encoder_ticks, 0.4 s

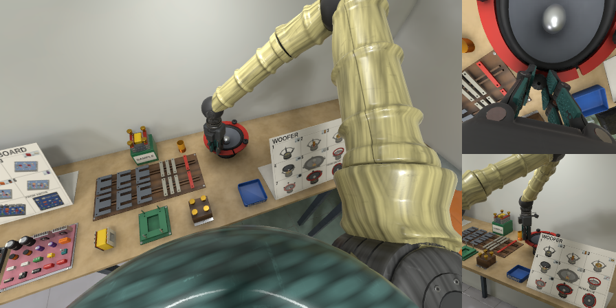R joints 114 26 33 106 -75 -42 -72, 704 -155 137, 0 0 -100, -71 -70 0, 23. Torso joints 785. Base. Head -19 52. Camera 121 -25 846, 58 -20 -79, -33 -94 0
3345,2340,2426,3250,1191,1569,1227,23,785,0,0,2048,1830,2640

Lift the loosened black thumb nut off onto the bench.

3364,2342,2426,3262,1201,1562,1228,17,785,0,0,2048,1830,2640
